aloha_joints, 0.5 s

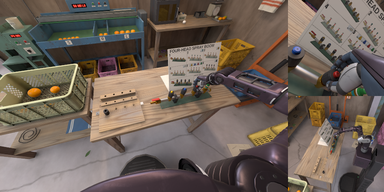R joints 87 80 -103 94 72 -40 26, 497 -426 103, 0 0 -100, 100 -6 0, 22, tips 13 21 104, 20 57 105, 5 56 105, -8 34 53, -17 33 48. Torso joints 661. Base. Head -9 52. Camera 125 -16 567, 61 -10 -79, -16 -99 0
[1.515, 1.401, -1.790, 1.633, 1.264, -0.698, 0.454, 0.28, 0.013, 0.021, 0.104, 0.020, 0.057, 0.105, 0.005, 0.056, 0.105, -0.008, 0.034, 0.053, -0.017, 0.033, 0.048, 0.661, 0.000, 0.000, 0.000, -0.160, 0.909]

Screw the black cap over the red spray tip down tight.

[1.525, 1.257, -1.800, 1.732, 0.834, -1.253, 1.605, 0.10, 0.012, 0.029, 0.102, 0.019, 0.052, 0.104, 0.005, 0.051, 0.104, -0.008, 0.034, 0.051, -0.017, 0.033, 0.045, 0.661, 0.000, 0.000, 0.000, -0.161, 0.908]
